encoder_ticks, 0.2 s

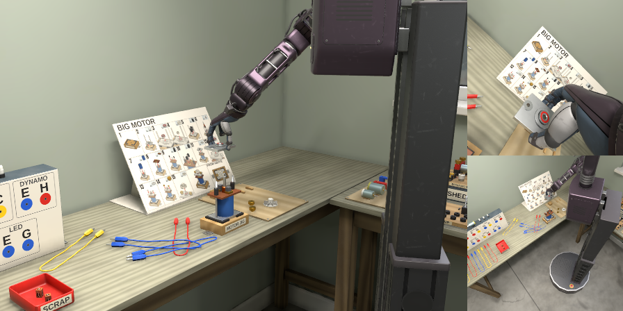R joints 46 77 -92 104 15 -46 101, 402 -402 210, 0 0 -100, 87 -50 0, 51, tips 13 8 104, 20 72 106, 5 72 105, -8 36 47, -18 35 42. Torso joints 923. Base. Camera 84 1118 599, 17 -95 -26, -98 -18 0
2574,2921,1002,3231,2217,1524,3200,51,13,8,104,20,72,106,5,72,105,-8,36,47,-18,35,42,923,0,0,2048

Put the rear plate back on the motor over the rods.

2547,2895,1006,3284,2175,1452,3247,36,14,24,102,20,65,105,5,65,104,-8,36,47,-18,34,43,923,0,0,2048
